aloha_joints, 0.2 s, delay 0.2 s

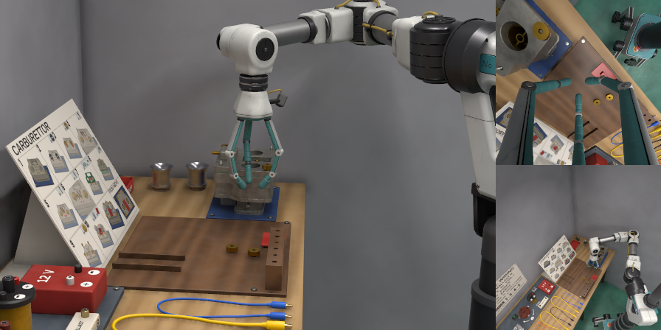R joints 85 111 -89 119 -91 85 117, 262 -496 112, 0 0 -100, 32 95 0, 33, tips 0 -23 200, 21 11 200, -19 12 199. Torso joints 394. Base. Camera 1109 967 644, -48 -83 -28, -87 49 2
[1.484, 1.943, -1.549, 2.084, -1.583, 1.486, 2.043, 0.19, 0.000, -0.023, 0.200, 0.021, 0.011, 0.200, -0.019, 0.012, 0.199, 0.394, 0.000, 0.000, 0.000]

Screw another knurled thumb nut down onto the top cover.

[1.434, 1.651, -1.608, 2.045, -1.659, 1.393, 1.916, 0.19, 0.000, -0.022, 0.200, 0.020, 0.011, 0.200, -0.020, 0.011, 0.199, 0.394, 0.000, 0.000, 0.000]
